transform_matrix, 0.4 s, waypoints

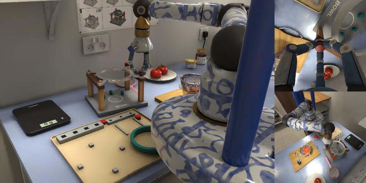R 516 -112 163, 1 0 -100, 99 -14 1, 17, tips 0 -17 146, 14 8 146, -15 8 146. Base. Camera -231 557 526, 69 -60 -42, -65 -76 1
matrix: 0.142 0.990 0.011 0.516 0.990 -0.142 -0.005 -0.112 -0.003 0.012 -1.000 0.163; gripper: 0.017; thumb: 0.000 -0.017 0.146; index: 0.014 0.008 0.146; middle: -0.015 0.008 0.146
base: 0.000 0.000 0.000

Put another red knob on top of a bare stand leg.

matrix: 0.141 0.990 0.012 0.516 0.990 -0.141 -0.005 -0.113 -0.003 0.013 -1.000 0.155; gripper: 0.002; thumb: 0.000 -0.004 0.139; index: -0.003 -0.002 0.135; middle: 0.003 -0.002 0.135
